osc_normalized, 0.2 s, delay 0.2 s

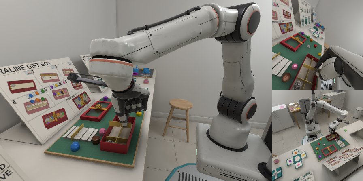R 470 279 81, 2 -10 -99, 12 -99 10, 0, tips 21 59 176, 24 75 178, 9 64 89, -14 61 79, -31 60 72. Base. Camera 280 673 358, 34 -88 -33, -93 -37 3

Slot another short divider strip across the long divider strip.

[-0.006, -0.002, -0.017, -0.005, -0.018, -0.028, 1.00, 0.000, 0.000, 0.000, 0.000, 0.000, 0.000, 0.000, 0.000, 0.000, 0.000, 0.000, 0.000, 0.000, 0.000, 0.000, 0.000, 0.000, 0.000]
